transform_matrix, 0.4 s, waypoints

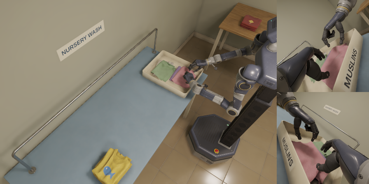R 476 -81 890, 43 36 -83, 64 54 55, 50, tips 15 14 124, 24 79 125, 7 79 125, -10 40 66, -22 40 59. L 477 42 883, 46 -33 -82, -51 66 -55, 50, tips 15 -14 125, 24 -79 125, 7 -80 125, -10 -40 66, -21 -39 59. Base. Camera 206 1297 2218, 32 -52 -79, -83 -55 3
right matrix: -0.643 0.637 0.425 0.476 0.766 0.536 0.355 -0.081 -0.002 0.554 -0.833 0.890; gripper: 0.050; thumb: 0.015 0.014 0.124; index: 0.024 0.079 0.125; middle: 0.007 0.079 0.125; ring: -0.010 0.040 0.066; little: -0.022 0.040 0.059
left matrix: -0.725 -0.509 0.465 0.477 -0.675 0.660 -0.330 0.042 -0.139 -0.553 -0.822 0.883; gripper: 0.050; thumb: 0.015 -0.014 0.125; index: 0.024 -0.079 0.125; middle: 0.007 -0.080 0.125; ring: -0.010 -0.040 0.066; little: -0.021 -0.039 0.059
base: 0.000 0.000 0.000

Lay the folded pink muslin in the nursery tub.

right matrix: -0.643 0.648 0.408 0.477 0.766 0.545 0.341 -0.082 -0.001 0.532 -0.847 0.908; gripper: 0.081; thumb: 0.015 -0.002 0.124; index: 0.024 0.096 0.125; middle: 0.007 0.096 0.125; little: -0.021 0.039 0.059
left matrix: -0.727 -0.515 0.454 0.479 -0.673 0.667 -0.320 0.045 -0.138 -0.538 -0.832 0.901; gripper: 0.081; thumb: 0.015 0.002 0.125; index: 0.024 -0.096 0.125; middle: 0.007 -0.096 0.125; little: -0.021 -0.039 0.060
